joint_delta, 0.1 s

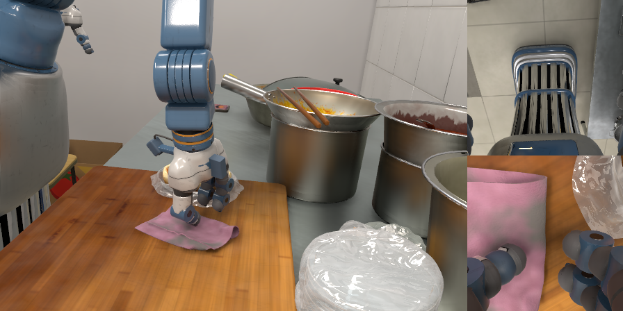R joints 116 40 -13 107 66 39 -154, -181 -533 56, 23 -12 -97, 85 -47 26, 25, tips 0 -26 117, 15 22 117, -15 21 117. L joints -39 47 -18 101 -8 42 121, 447 -21 211, 0 0 -100, 0 -100 0, 115, tips 0 72 116, 15 -71 117, -15 -71 117. Torso joints 253. Camera -788 -607 360, 94 5 -34, 8 -99 8

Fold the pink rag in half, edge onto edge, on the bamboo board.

R430486462514461429572507t500494501i500501500m500501500 L500501500499500501500500
